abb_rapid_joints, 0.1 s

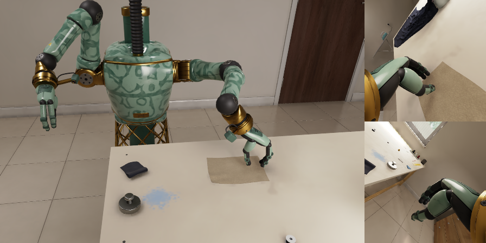R joints 171 -15 -35 134 -74 44 63, 399 -241 122, 34 2 -94, 93 9 34, 25, tips 11 4 105, 17 36 99, 3 46 105. L joints 110 32 62 62 78 95 -71, 495 315 22, -1 1 -100, -12 -99 0, 26, tips 13 -20 104, 18 -58 105, 3 -59 106. Torso joints 481. Camera 1127 -3 505, -87 14 -47, 15 99 2
T_ROB_R: MoveAbsJ [170.5,-14.9,-35.2,133.8,-74.2,44.1,62.6], vmax, fine, tool0;
T_ROB_R: g_MoveTo 24.9;
T_ROB_R: Set_thumb [11.4,3.6,104.9];
T_ROB_R: Set_index [17.5,36.5,99.2];
T_ROB_R: Set_middle [3.0,45.7,105.3];
T_ROB_L: MoveAbsJ [109.8,31.5,61.5,62.2,77.9,95.0,-71.4], vmax, fine, tool0;
T_ROB_L: g_MoveTo 25.6;
T_ROB_L: Set_thumb [12.5,-19.9,104.2];
T_ROB_L: Set_index [18.0,-57.8,105.1];
T_ROB_L: Set_middle [3.1,-58.5,105.8];
Set_torso [481.0];

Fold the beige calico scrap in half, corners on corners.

T_ROB_R: g_MoveTo 25.2;
T_ROB_R: Set_thumb [11.4,3.8,104.9];
T_ROB_R: Set_index [17.5,36.9,99.5];
T_ROB_R: Set_middle [3.0,45.8,105.4];
T_ROB_L: MoveAbsJ [109.2,31.5,61.6,61.3,78.3,94.7,-72.2], vmax, fine, tool0;
T_ROB_L: Set_thumb [12.7,-20.1,104.3];
T_ROB_L: Set_index [17.7,-58.5,105.9];
T_ROB_L: Set_middle [2.9,-58.7,105.7];
